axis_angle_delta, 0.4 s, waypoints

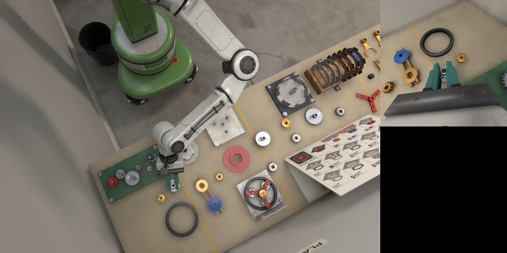R 854 -210 56, 72 -27 -64, -35 -94 0, 17. Camera 880 -158 1073, -19 10 -98, 45 89 1

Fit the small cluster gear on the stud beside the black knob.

position: -7.6 -4.1 4.1; rotation: 0.00 0.01 -1.00 15.1; gripper: 0.0
